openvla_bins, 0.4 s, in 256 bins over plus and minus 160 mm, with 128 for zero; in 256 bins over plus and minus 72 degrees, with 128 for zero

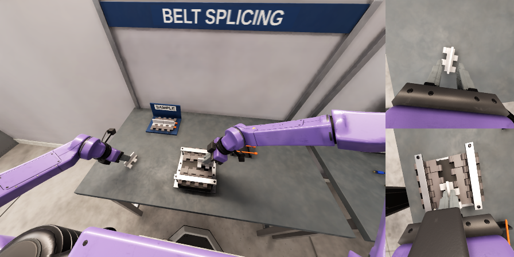R 62 145 594, -46 56 69, 14 -72 68, 5. L -344 141 642, 15 37 92, 92 28 -26, 36. Base. Camera 1495, 0 -68 -73

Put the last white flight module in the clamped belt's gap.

127 138 137 128 128 128 0 132 137 149 128 128 128 98 128 128 128
